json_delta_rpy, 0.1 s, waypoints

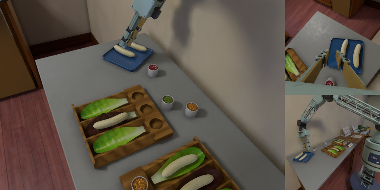R 545 -707 118, 18 41 -89, 53 -80 -27, 32. Base. Camera -254 -346 689, 60 -34 -73, -46 -89 4

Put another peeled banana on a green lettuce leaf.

{"arm": {"position": {"x": 38.7, "y": -25.2, "z": -19.4}, "rotation": {"roll": -1.0, "pitch": -1.4, "yaw": -6.7}}, "base": {"forward": 0.3, "left": 0.2, "turn_left": 0.0}}
